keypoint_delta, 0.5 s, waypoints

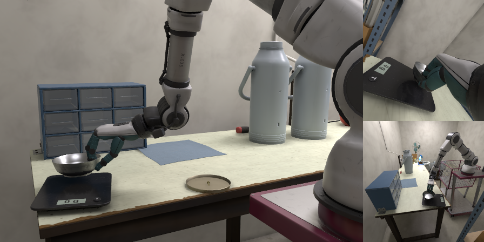R -216 258 834, -46 89 -1, -89 -46 -2, 0, tips 16 39 124, 21 53 126, 4 50 124, -13 52 121. Camera 326, 0 17 98, 100 0 0

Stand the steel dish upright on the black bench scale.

R505523481500500497501500497t501525489i499482492m501495497r501497498
